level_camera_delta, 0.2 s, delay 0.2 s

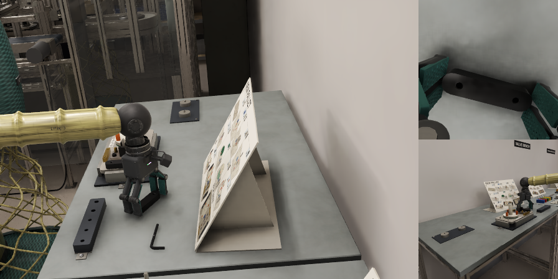R -221 660 1074, 0 100 0, -50 0 -86, 100. Base. Camera 672, -3 42 91, 100 8 0

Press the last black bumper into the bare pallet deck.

R500493501500496499488 B500500500
